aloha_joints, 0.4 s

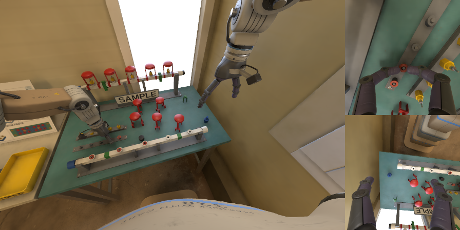R joints 141 22 -126 102 -67 42 62, 385 -222 312, 0 0 -100, -22 98 0, 126, tips 0 -74 146, 0 74 147. L joints 91 23 -124 70 -58 11 -2, 461 283 17, 0 0 -100, 79 62 0, 13, tips 0 17 130, 0 -12 131. Torso joints 540. Base. Camera 97 -11 587, 65 -10 -75, -15 -99 0
[1.593, 0.400, -2.165, 1.220, -1.008, 0.198, -0.032, 0.10, 0.000, 0.017, 0.130, 0.000, -0.012, 0.131, 2.464, 0.380, -2.192, 1.782, -1.168, 0.730, 1.076, 1.00, 0.000, -0.074, 0.146, 0.000, 0.074, 0.147, 0.540, 0.000, 0.000, 0.000]

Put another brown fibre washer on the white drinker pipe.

[1.727, 0.441, -2.134, 1.330, -1.106, 0.237, 0.002, 0.00, 0.000, 0.011, 0.128, 0.000, -0.005, 0.127, 2.465, 0.380, -2.191, 1.783, -1.169, 0.730, 1.076, 1.00, 0.000, -0.074, 0.146, 0.000, 0.074, 0.147, 0.540, 0.000, 0.000, 0.000]
